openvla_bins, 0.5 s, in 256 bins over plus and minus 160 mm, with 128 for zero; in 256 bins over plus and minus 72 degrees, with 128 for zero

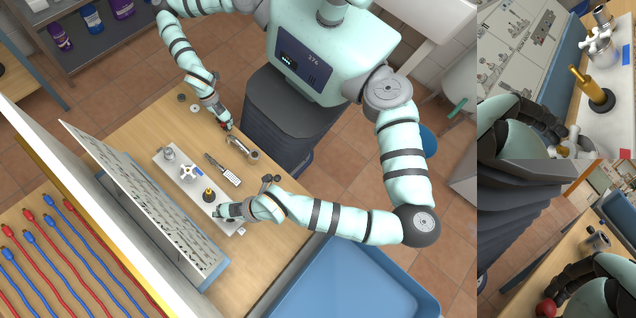R -56 -125 986, -8 38 92, 73 65 -20, 20, tips 13 23 104, 20 56 105, 5 55 105. L -27 155 788, -8 34 94, 99 -3 10, 30, tips 12 -16 105, 20 -58 106, 6 -60 106. Base. Camera 881, 9 -38 -92

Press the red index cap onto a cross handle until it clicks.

128 128 128 128 128 128 0 128 128 128 128 124 128 128 128 128 181 118 94 127 126 124 146 128 129 128 128 126 128 128 126 128 128 128 128
